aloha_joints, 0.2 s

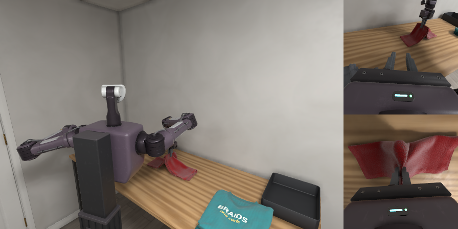R joints 103 24 -114 80 -74 15 -17, 551 -133 116, 0 0 -100, -28 -96 0, 8. L joints 111 128 -108 128 -46 33 -124, 385 336 242, 61 -67 -42, -74 -67 0, 29. Torso joints 714. Base. Camera -692 -573 779, 92 31 -24, 32 -95 0
[1.931, 2.233, -1.880, 2.237, -0.809, 0.584, -2.159, 0.26, 1.801, 0.416, -1.987, 1.404, -1.285, 0.260, -0.305, 0.07, 0.714, 0.000, 0.000, 0.000]

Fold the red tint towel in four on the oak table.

[1.930, 2.234, -1.882, 2.236, -0.808, 0.584, -2.161, 0.26, 1.869, 0.405, -2.048, 1.429, -1.253, 0.320, -0.277, 0.04, 0.715, 0.000, 0.000, 0.000]
